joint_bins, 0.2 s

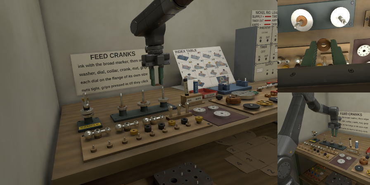R joints -15 49 57 0 74 13, 681 98 997, 0 0 -100, 3 -100 0, 27. Torso joints 466. Camera 19 415 1129, 92 -32 -22, -35 -93 -8

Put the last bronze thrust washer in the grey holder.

139 136 105 128 142 117 43 128
